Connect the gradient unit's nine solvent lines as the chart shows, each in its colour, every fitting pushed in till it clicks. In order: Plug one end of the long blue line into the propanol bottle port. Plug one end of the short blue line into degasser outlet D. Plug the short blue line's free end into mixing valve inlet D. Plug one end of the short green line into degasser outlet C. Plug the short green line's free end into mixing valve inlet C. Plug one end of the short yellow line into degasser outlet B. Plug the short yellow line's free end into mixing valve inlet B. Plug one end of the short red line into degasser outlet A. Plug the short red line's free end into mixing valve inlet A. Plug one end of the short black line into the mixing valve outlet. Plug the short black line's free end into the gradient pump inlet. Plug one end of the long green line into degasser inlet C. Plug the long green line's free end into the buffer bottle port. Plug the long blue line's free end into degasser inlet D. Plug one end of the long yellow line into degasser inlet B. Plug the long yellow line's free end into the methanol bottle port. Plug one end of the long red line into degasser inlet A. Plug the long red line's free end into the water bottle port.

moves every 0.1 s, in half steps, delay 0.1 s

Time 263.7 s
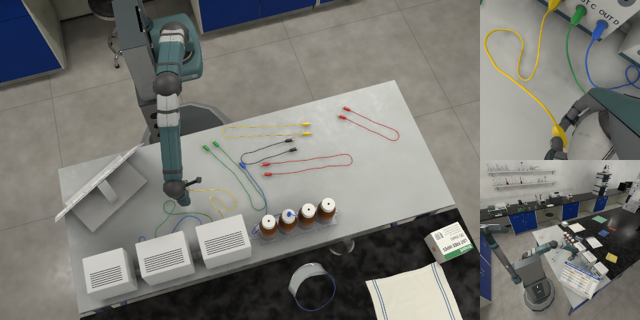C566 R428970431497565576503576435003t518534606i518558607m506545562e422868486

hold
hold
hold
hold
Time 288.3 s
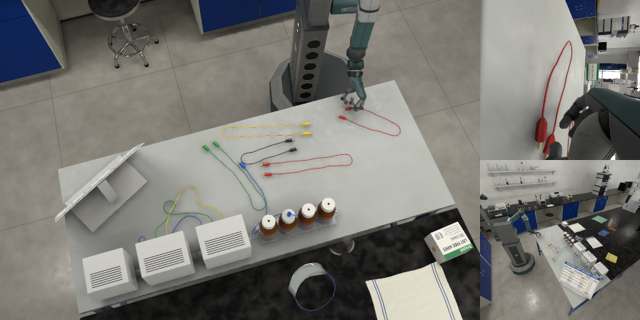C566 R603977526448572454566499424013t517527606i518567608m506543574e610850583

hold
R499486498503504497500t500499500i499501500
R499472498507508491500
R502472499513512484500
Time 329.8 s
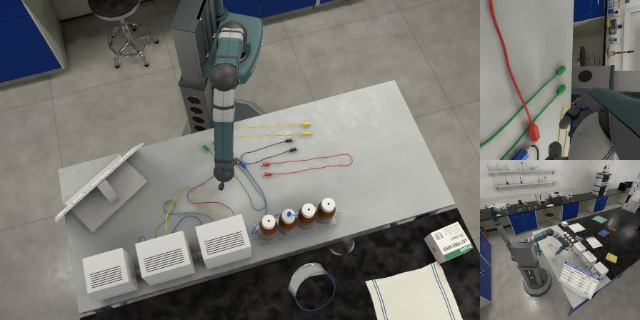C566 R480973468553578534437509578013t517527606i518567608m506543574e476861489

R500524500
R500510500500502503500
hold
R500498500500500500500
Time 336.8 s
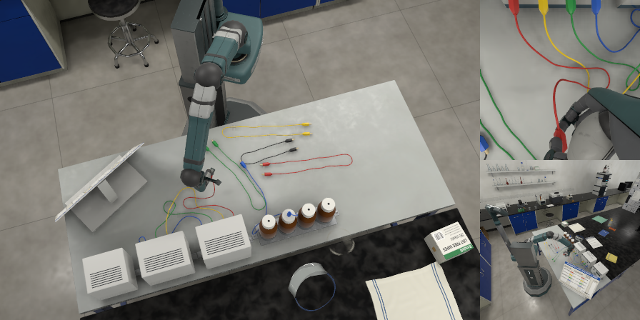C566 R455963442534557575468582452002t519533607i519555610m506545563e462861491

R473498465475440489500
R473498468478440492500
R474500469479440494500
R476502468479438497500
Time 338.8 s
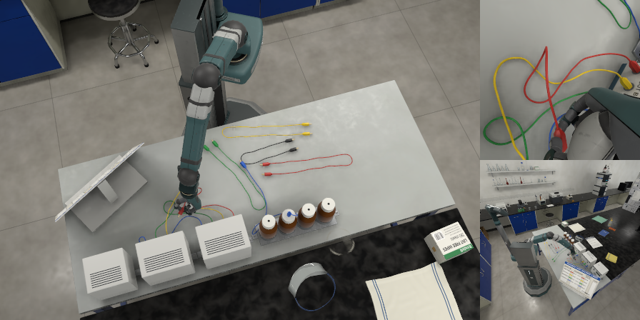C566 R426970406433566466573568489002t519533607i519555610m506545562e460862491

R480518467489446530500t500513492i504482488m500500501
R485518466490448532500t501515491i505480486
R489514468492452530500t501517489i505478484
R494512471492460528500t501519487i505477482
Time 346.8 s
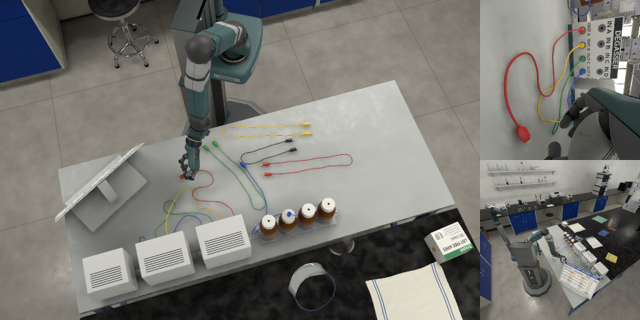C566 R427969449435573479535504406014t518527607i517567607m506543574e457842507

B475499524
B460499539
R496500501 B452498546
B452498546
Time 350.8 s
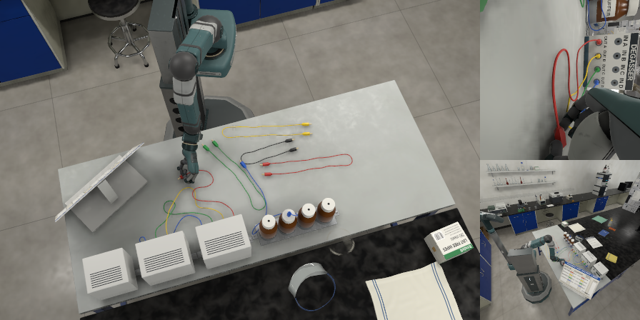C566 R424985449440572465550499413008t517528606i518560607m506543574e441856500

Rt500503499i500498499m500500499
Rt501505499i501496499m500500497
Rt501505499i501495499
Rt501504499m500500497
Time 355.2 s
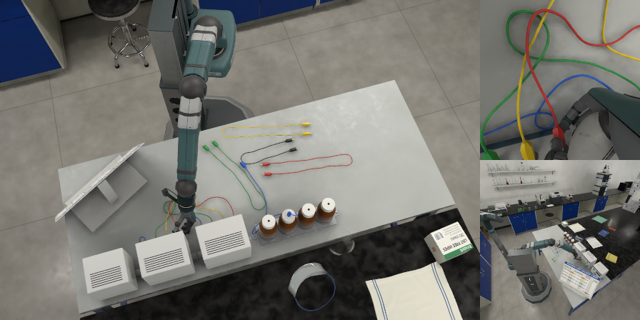C566 R425974383456542421548586519003t518533607i518558609m506545562e447878490

Rt501516491i501485490
Rt501518490i499484489
Rt502520488i503482487
Rt502522486i504480486
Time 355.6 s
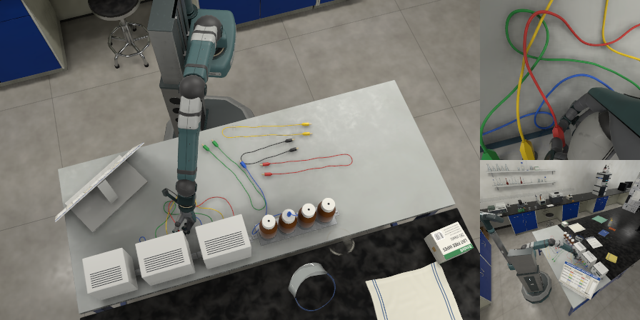C566 R426974383456542421548586519003t518533607i519557609m506545562e447878490

R500500496
R500498493503500501500
R503496489504498500500
R504496486505498501500
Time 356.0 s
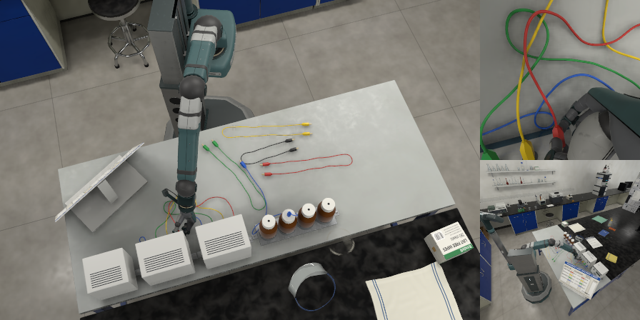C566 R426974383456543421548585520003t518533607i518557609m506545562e447879490

R501496486504498500500
R501496486503498501500
R501496486503498501500
R502496483
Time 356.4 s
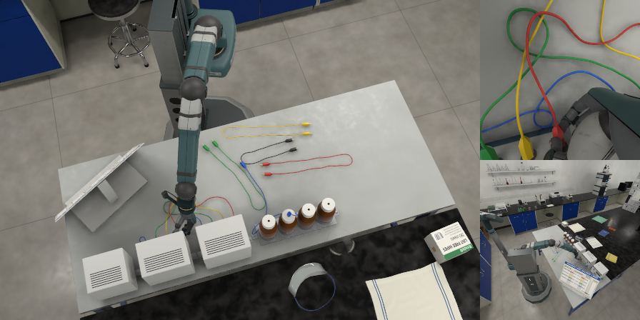C566 R426974382457545422548585523003t519533607i518557609m506545562e447881489

R501496481501498502500
R501496481
R502496480500500500500
R501496486500500500500
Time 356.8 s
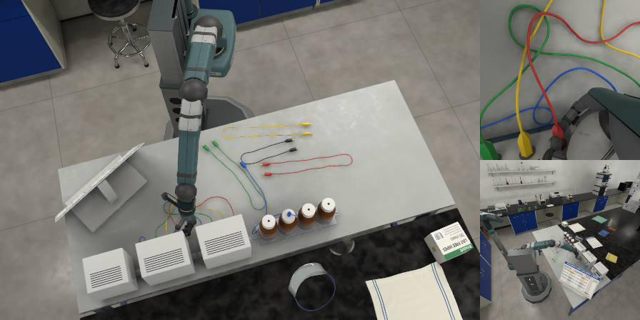C566 R426974380458546422547585525003t520533607i518557609m506545562e447883489

R501496486
R500496484
hold
hold
R500498493
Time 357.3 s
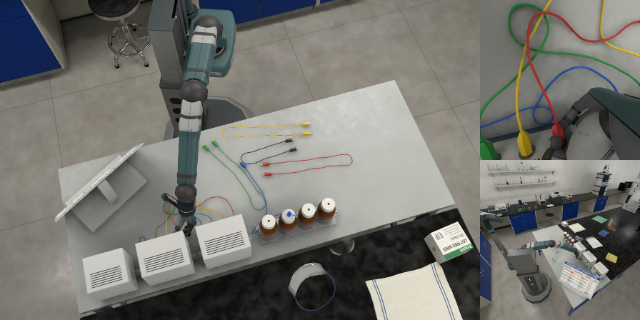C566 R426974380458547422547584526003t521534606i518558609m506545562e447884489

R500500500
R499500503
hold
hold
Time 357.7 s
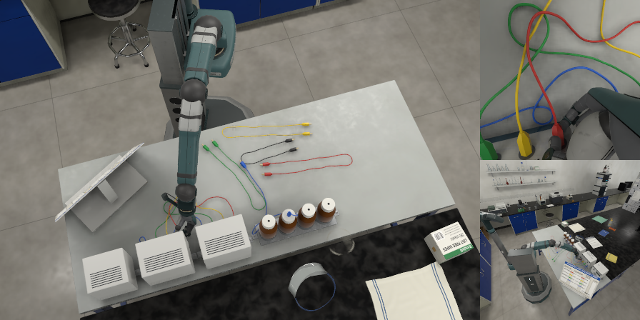C566 R426974380458546422547585525003t520533607i518557609m506545562e447882489

R500500500t500517490i504484489
Rt500506497i501494497
Rt500499500i500501500
Rt500496501i499503500
Rt500494501i499505500
Rt498493500i499509499m500499505
Rt498498499i500506499m500498507
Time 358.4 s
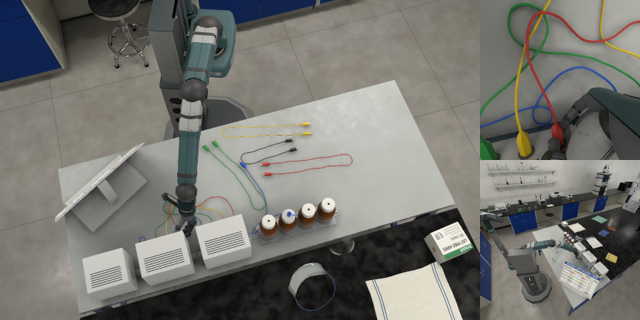C566 R427974380458546422547585525008t521530608i518560609m506545562e447882489

Rt498501499i500503499m500499508
Ri500499499m500500506
Rt499502500i500499500m500500505
hold
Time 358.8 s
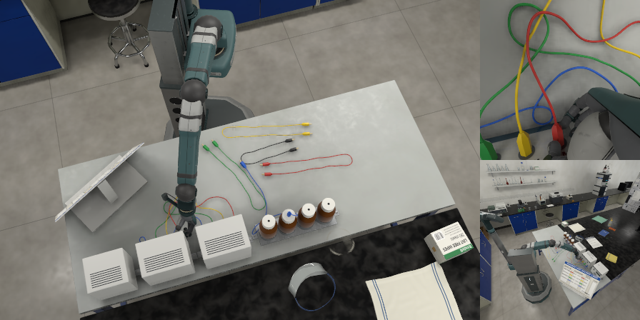C566 R427974380458546422547585525012t518528607i518566608m506543571e447882489

hold
R511488519t499498500i499502500
R524474541501502497500
R543462558497516488500i500501500
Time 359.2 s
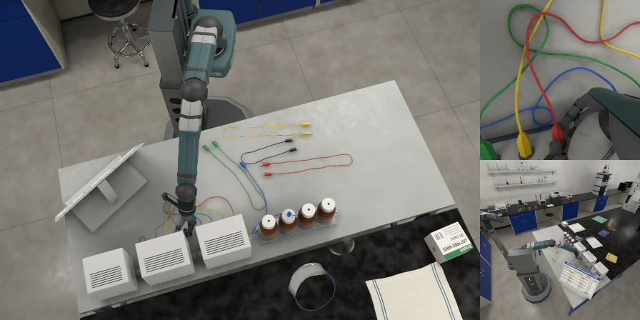C566 R427974381458547422547585525011t518529607i517566608m506543574e447880489

R558460568494532478500
R570462573495542471500
R575466577495544468500
R580472578494544466500
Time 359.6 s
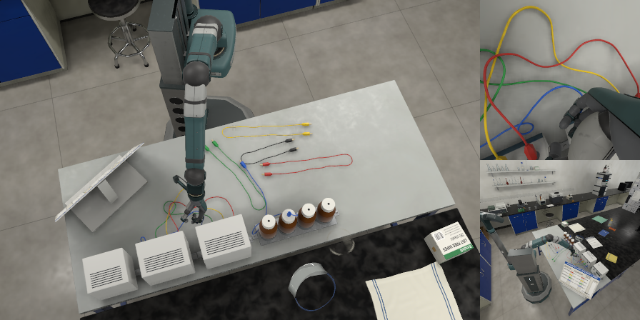C566 R440965397449551431564576509013t517527607i517567608m506543574e454857498

R584476576496544465500
R584480576496544465500
R584482576498542464500
R586484575498542464500
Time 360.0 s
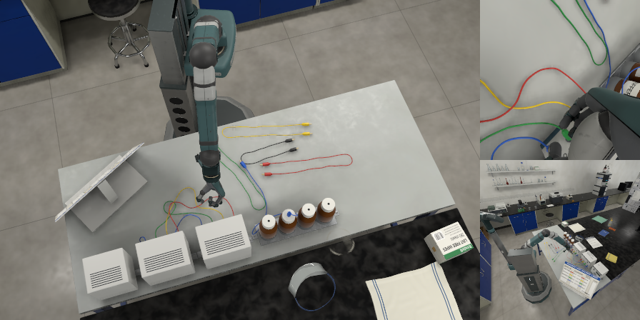C566 R456960414443562446580558483013t517527607i517567608m506543574e461844507

R586486575499540463500
R586490575501540462500
R584490576501540462500
R584492576503538461500
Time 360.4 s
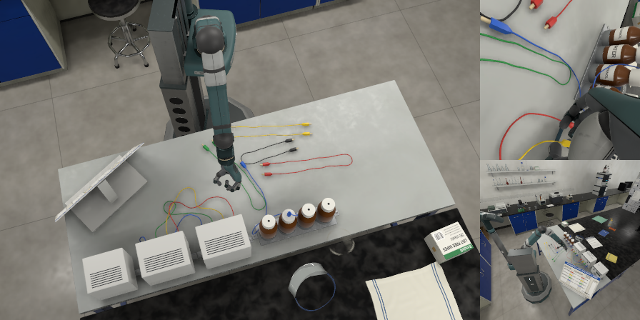C566 R473958431448576461584536459013t517527607i517567608m506543574e467836515

R585496578505538460500
R585500578505536460500
R584502576506536459500
R584504576509534460500
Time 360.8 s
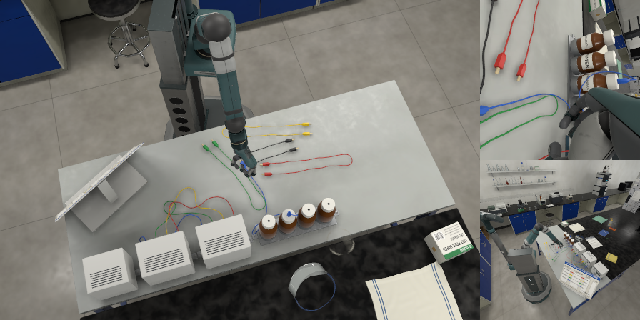C566 R490958447463590475577514437013t517527607i517567608m506543574e472831523

R584506576509534460500
R584508576511532459500
R582512577514532460500
R582518577514530460500
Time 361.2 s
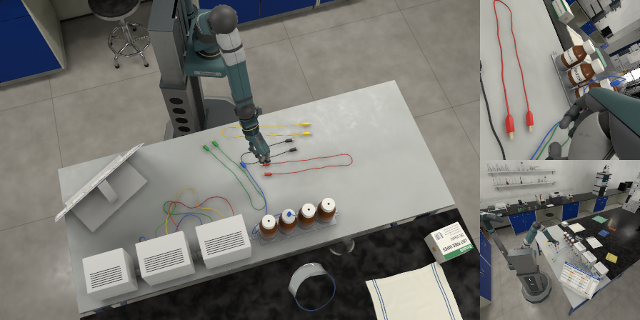C566 R506959461483598486563500423013t517527607i517567608m506543574e477830527

R581522575515530459500
R581528575518528459500
R580534574521528460500
R575546570521528460500
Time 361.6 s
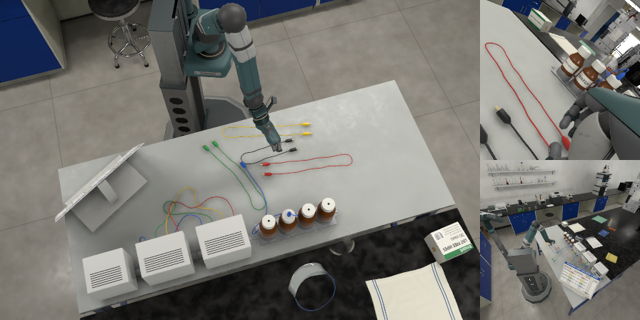C566 R523964477510599498544494411013t517527607i517567608m506543574e484831528

R566556561520526463500
R544564544518522471500
R526562524514518480500
R512540512507510489500
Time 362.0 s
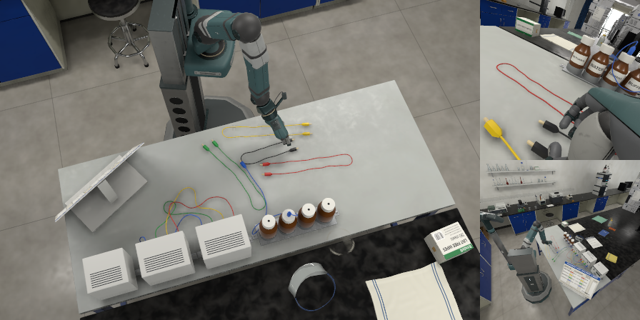C566 R536974489535593507526498403013t517527607i517567608m506543574e497841524

hold
hold
R500500500
hold
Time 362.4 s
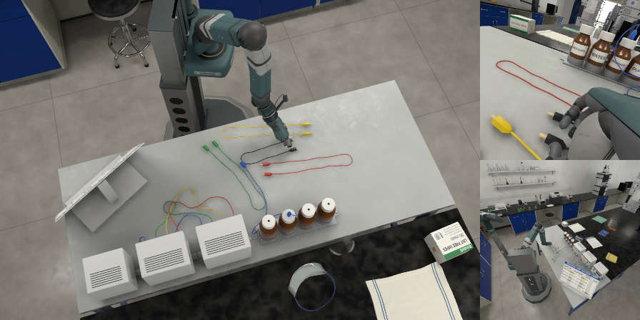C566 R538979491540591509521500402013t517527607i517567608m506543574e500846522

R500508500
R500514500
R500524500
R500532500
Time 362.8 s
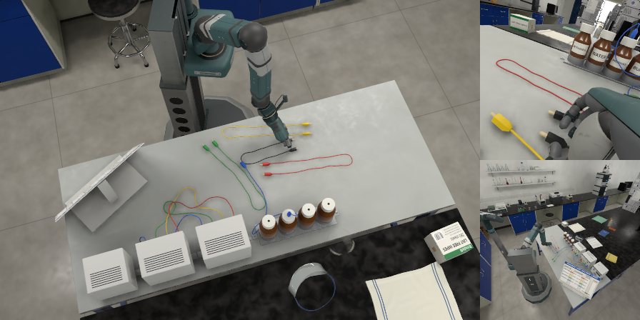C566 R538981491540591509521500402013t517527607i517567608m506543574e501847521

R499528498
R499520498t501505500i501495500
R500510500
Rt500505500i500495500
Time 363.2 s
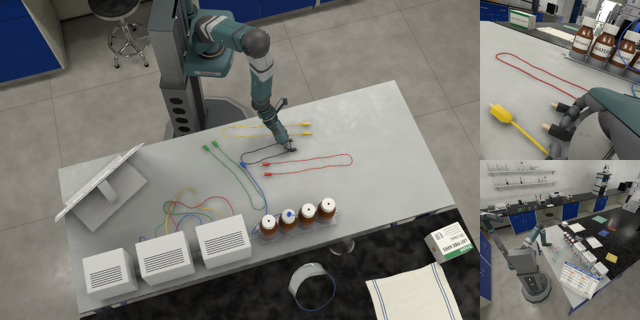C566 R538986491540591509521500402011t518528606i518564608m506543574e503852518

Ri500495500
Ri500495500
Ri500498501
Rt499501500i500498500
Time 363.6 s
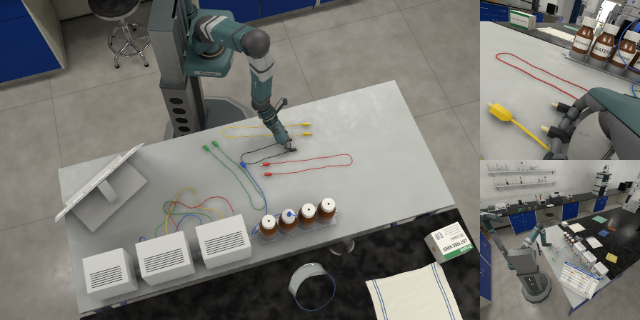C566 R538986490540591508521500402005t519531606i518560607m506543574e503852518

Rt499503499i500497499m500500497
R498508501500502500500t499503499i501496499
R498506501502512487500m500500497
R499506503505524474500m500500497
R499506503505528465500
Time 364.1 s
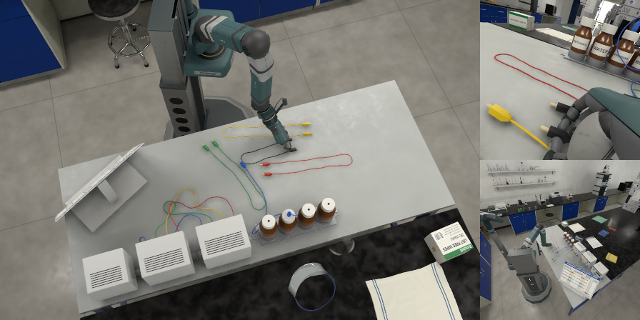C566 R538986490543590507518499402004t519533606i519559607m507543571e503853518

R499508503503528461500t499503499i500496499m500500497
R499508503502526460500
R498508501500522461500m500500497
R498508501499514475500
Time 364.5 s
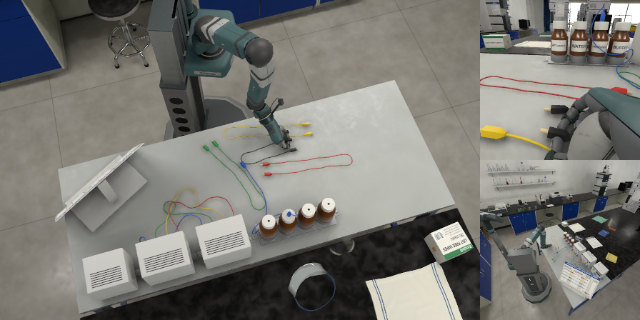C566 R539986490566575499499499400003t518533606i518559608m507543568e506861514

hold
Ri501496499m500501498
hold
R500504500t500504499i501494498m500501500
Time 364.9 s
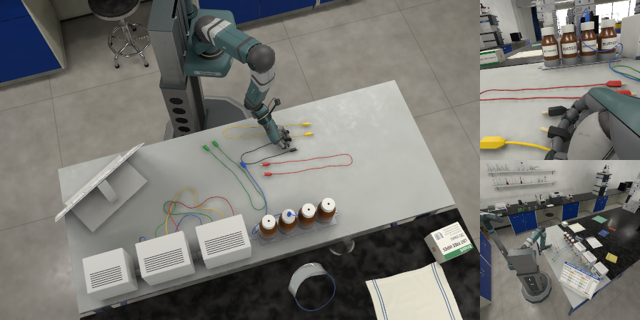C566 R539985490574567495493499400003t518534606i519558607m507544565e508866512

R500494500t501511495i502488494m500500501
R500484500t501518490i503482489
R502470499t502519489m500500499
R501458497t502515492i502486492m500501498
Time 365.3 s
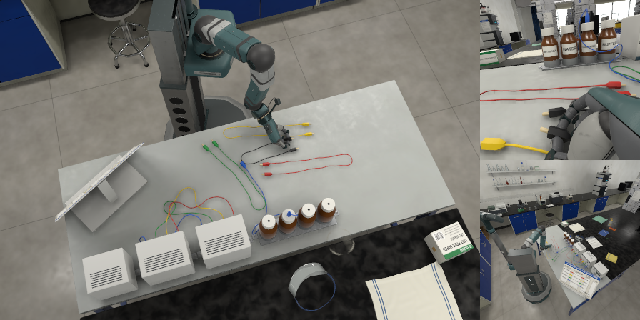C566 R539983490574567495493500400002t517534606i520557607m506544565e507862514

R503444485503502501500t502510495i501490495m500500497
R501432469504504502500t502509496i502491496m500501498
R495416456505508504500
R490406450507510505500
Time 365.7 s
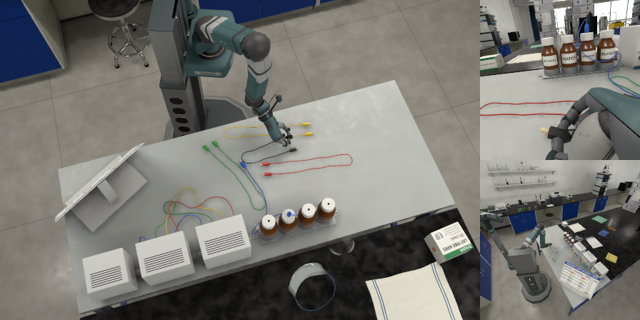C566 R539971486573568494491501400002t517534606i519557608m507545562e499846520

R484402449508510507500t502511494i501490494
R480400449508510507500
R476400451508510507500t502510495i501491495
R473400453507510505500t502511494i502490494
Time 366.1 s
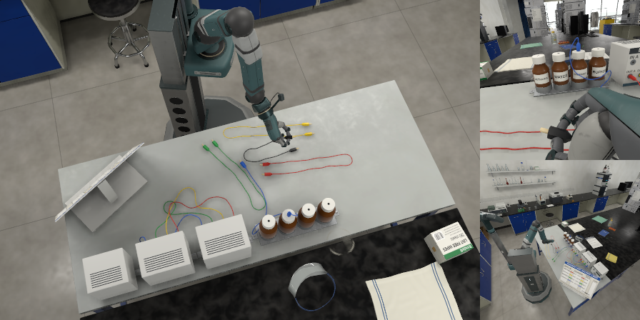C566 R536953477570571493484506401003t517534606i519557608m506546562e488832529

R468400454507512505500t501510495i501490495
R468400456507512505500i500491495
R466400457508510507500
R463400461508510507500
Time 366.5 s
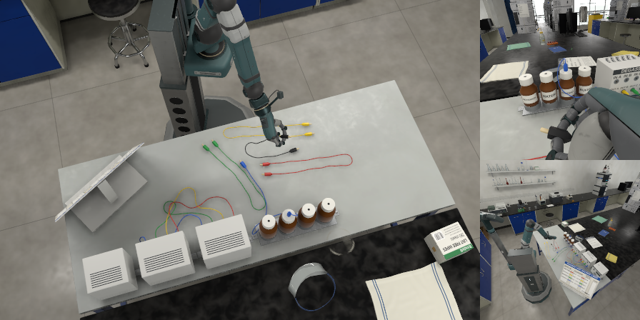C566 R529930466567574491475511404003t517534606i518557608m506546562e471819547

R461398465507512505500t502511494i502490494
R458400467507512505500t502513493i502488493
R456400468509512504500t502511494i502490494
R455400471509512504500
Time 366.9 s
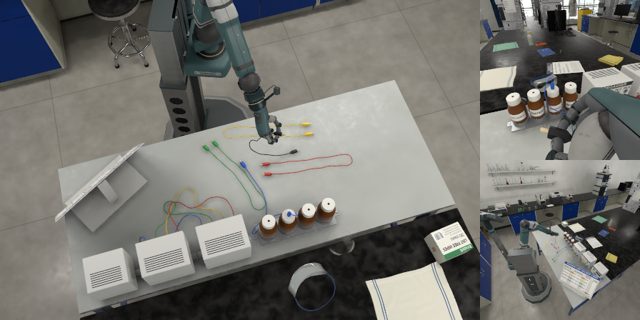C566 R521909459563577491467516407002t517534606i523556608m506546562e463815558

R454400473509510504500
R451400475507510505500t503512493i501488493
R448402479506510503500t503515492i503486492
R448402482504512502500t503517490i502484490
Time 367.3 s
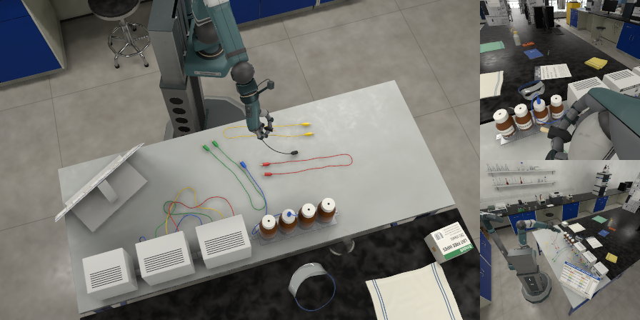C566 R513891455561579490460520411002t517534606i520557607m506546562e460814564

R446402487503512501500t503518489i500483488
R446402490500512500500t503520488i503481488
R441404495500512500500
R439406499500512500500t504520488
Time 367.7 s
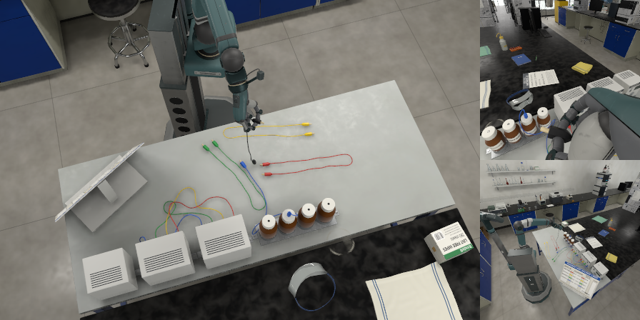C566 R501867452559579486451521416002t517534606i519557607m506546562e457814571

R438406504500514500500
R438410508500514500500
R438422517500512500500
R447438524501510502500
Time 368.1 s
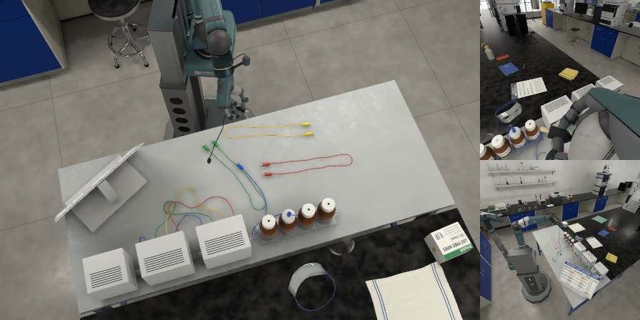C566 R490850452558579481444522420002t517534606i519556607m506546562e456814574

R466466517501506502500
R485488506
Rt503518489i503483489
Rt503515492i503486492
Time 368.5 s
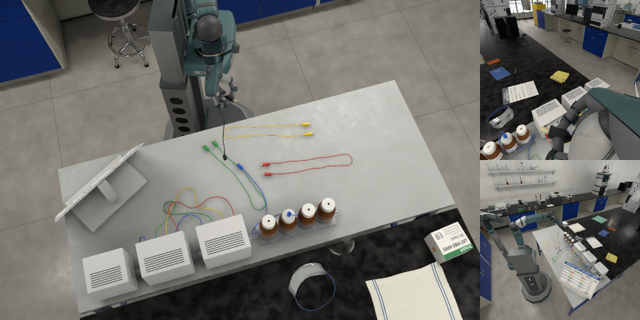C566 R482842456556580478440521423002t517534606i519556607m506546562e456814578

Rt502510495i502490495m500500499
R500500500t502509495i502491495
hold
Rm500500501
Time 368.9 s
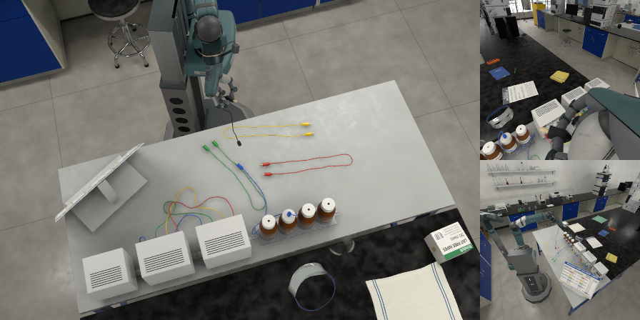C566 R482842456556580478440521423002t518534606i520557608m507546561e456814578

hold
hold
hold
hold
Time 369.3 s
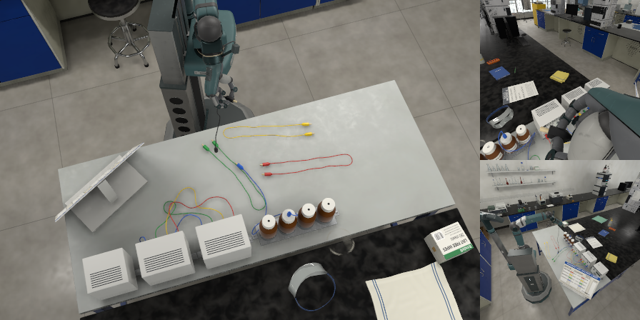C566 R482842456556580478440521423002t518534606i520557608m506546562e456814578

hold
hold
hold
hold
